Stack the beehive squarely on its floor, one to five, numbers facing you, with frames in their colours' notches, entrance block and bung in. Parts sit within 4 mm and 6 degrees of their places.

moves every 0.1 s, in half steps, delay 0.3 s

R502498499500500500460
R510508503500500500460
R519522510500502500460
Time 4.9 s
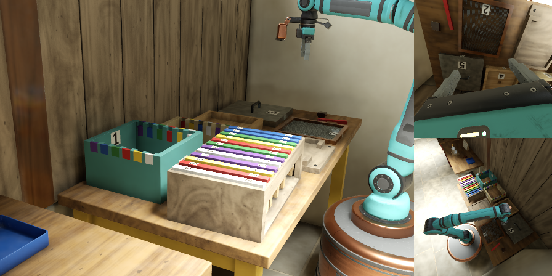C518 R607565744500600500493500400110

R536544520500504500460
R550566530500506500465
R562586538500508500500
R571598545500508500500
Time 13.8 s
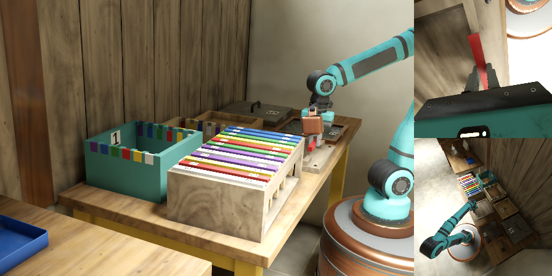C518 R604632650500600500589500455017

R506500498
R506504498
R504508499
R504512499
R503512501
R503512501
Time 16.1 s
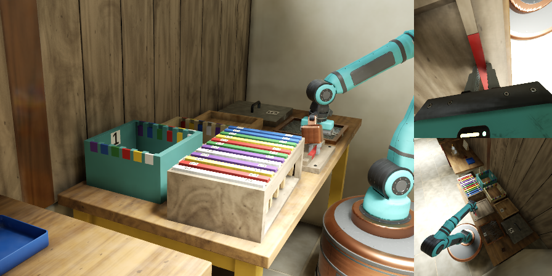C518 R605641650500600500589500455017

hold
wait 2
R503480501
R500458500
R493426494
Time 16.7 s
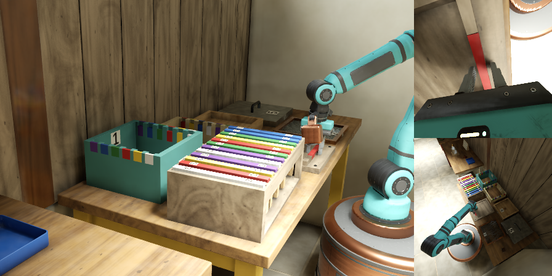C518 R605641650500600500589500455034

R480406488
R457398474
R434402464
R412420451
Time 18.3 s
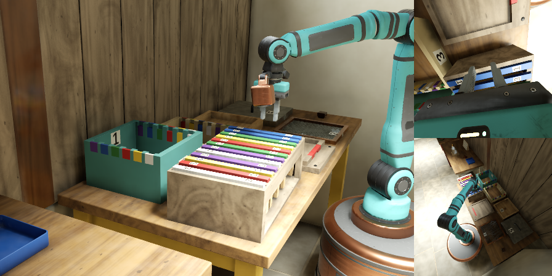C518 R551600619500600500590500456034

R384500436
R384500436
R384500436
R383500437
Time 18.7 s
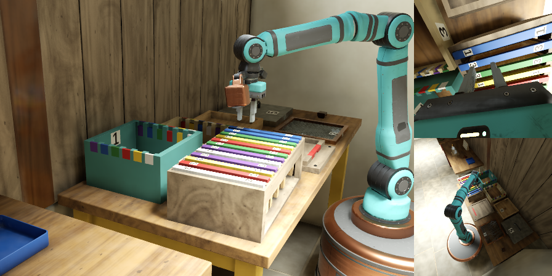C518 R533599608501600500590500456034

R382500435
R382500435499498503500
R384502436
R393506441
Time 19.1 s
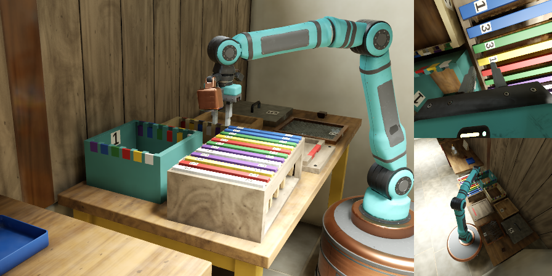C518 R512599597500600500590500456034

R406512447
R428512460500500500500
R450510472
R473504485
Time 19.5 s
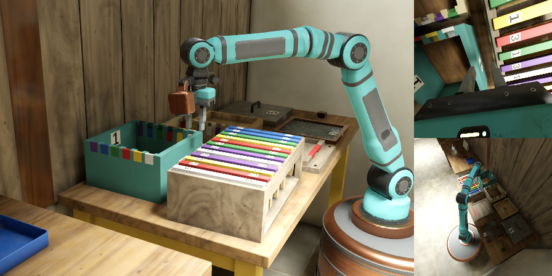C518 R492600585500600500590500457034

hold
hold
hold
hold
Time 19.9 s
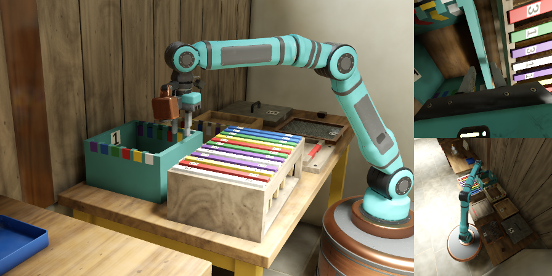C518 R483603580500600500590500457034

hold
R501496504
R501494504
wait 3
R504512500
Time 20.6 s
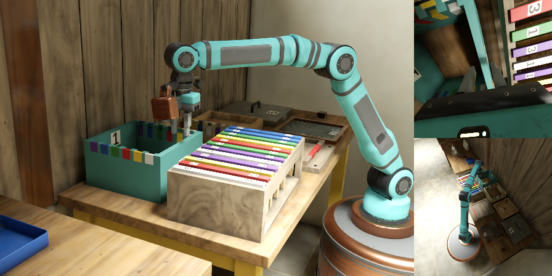C518 R483602580500600500590500457034

R504532500
R504554500
R504568500
R503574501
R503574501
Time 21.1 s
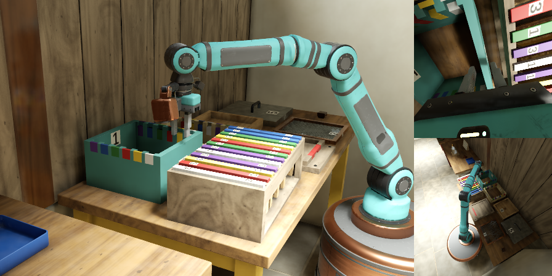C518 R483606580500600500590500457034

R503562503
R503546503
R503522501
R501508502
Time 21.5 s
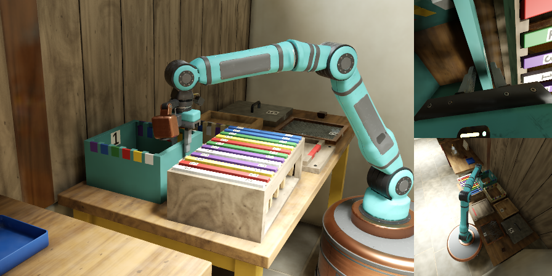C518 R483619580500600500590500457034

hold
hold
hold
R503496501500500500466
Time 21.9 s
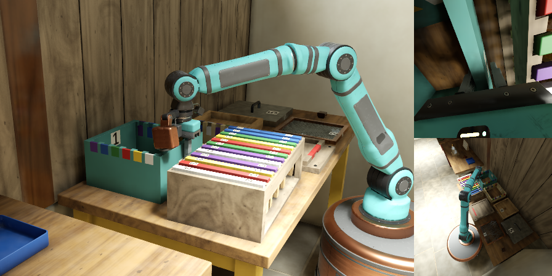C518 R483624580500600500590500457034

hold
hold
hold
hold
hold
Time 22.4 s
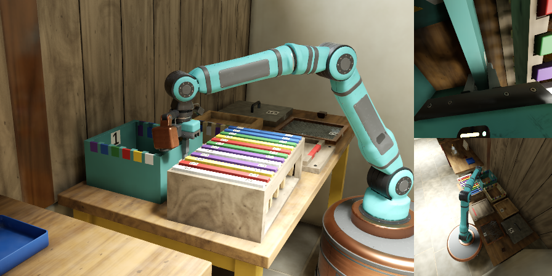C518 R484624580500600500590500457018

R503478501
R503458501
R506424504
R507396508
R513374512
R523354515
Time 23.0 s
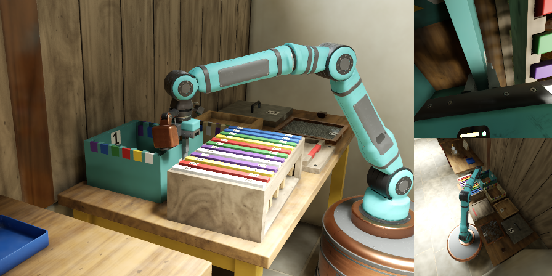C518 R484621580504600499590496457018

R534356521
R546364529
R560380537
R573390542
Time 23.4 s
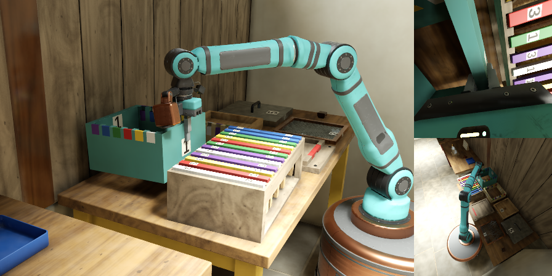C518 R486604581504600499590496456018

R587410552
R598428558
R607452563
R612468565
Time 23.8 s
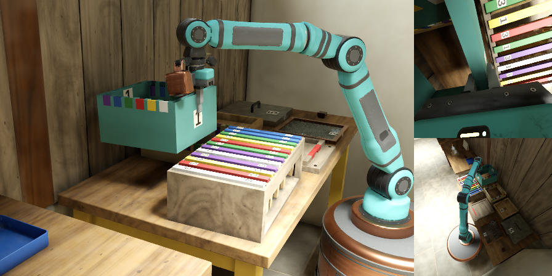C518 R496584586504600499590496456018

R613482567
R614488567
R614492567
R614492567
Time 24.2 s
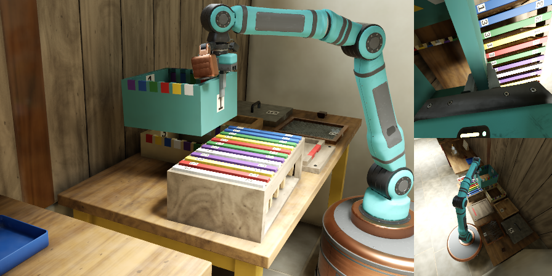C518 R516575598504600498590495457018

R615492568
R615492568
R614492567
R614492567
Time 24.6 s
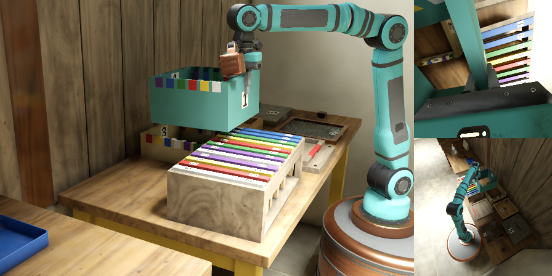C518 R534575608504600498590495457018

R614492567
R615492568
R614492567504502509500
R614496567
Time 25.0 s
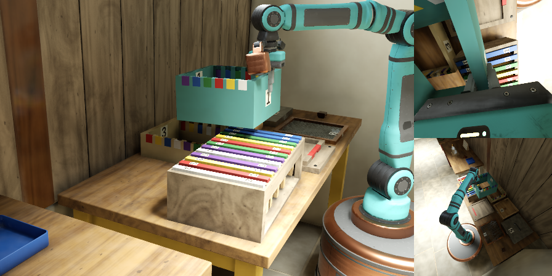C518 R556576621504600498590495457018

R612508565
R609522564
R602542561
R593560556
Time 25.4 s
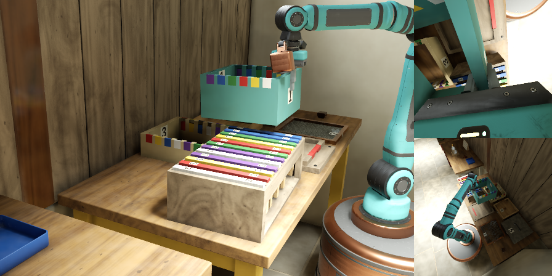C518 R576577633504600497590495456018

R582578549
R573588542
R556590534
R543586526
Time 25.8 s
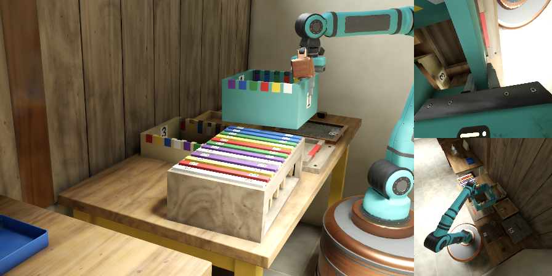C518 R594586643504600497590495456018

R529568519
R518546512
R509520505
R503502503
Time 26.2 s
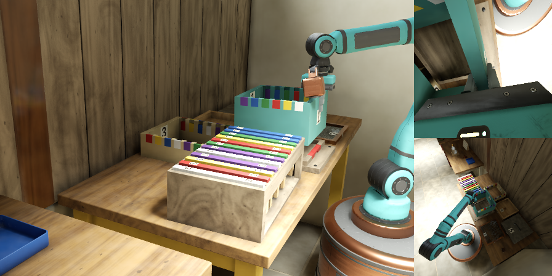C518 R604603649504600497590495456018

hold
hold
hold
hold
